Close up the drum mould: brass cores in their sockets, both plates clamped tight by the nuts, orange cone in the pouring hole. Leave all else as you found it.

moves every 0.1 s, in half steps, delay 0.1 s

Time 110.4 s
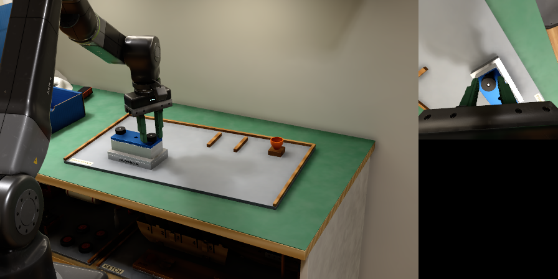C526 R454660579500600500423500436034e422542514

R500498497500386500500
R499500498500386500500
R499500498500386500500
R499498498500386500500
R500498497500386500500
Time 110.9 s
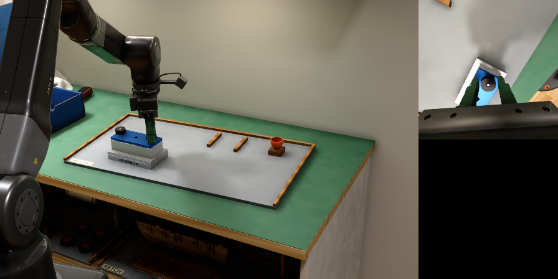C526 R454660579500600500517500401034e422542514

R500498497502386499500
R499498498502388499500
R499498498500388500500
R500498500500386500500
R502500499500386500500
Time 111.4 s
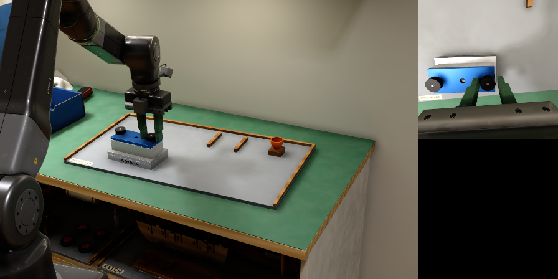C526 R454660579500600500594500465034e422542514

R500498497502386499500
R499498498500386497500
R499498498499386498500
R499500498500386500500
R500500497500386500500
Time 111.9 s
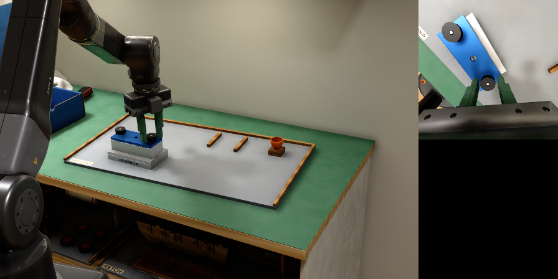C526 R454660579500600500577500563034e422542514

R500498497500386500500
R499498498500386500500
R499498498502386499500
R499498498502386499500
R499498498500394500487
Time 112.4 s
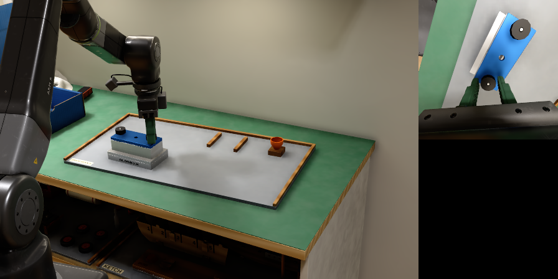C526 R454660579500600500484500599034e422542514

R499498498500434500500
R500498497500476500500
R500498497
hold
R500500497500500500500
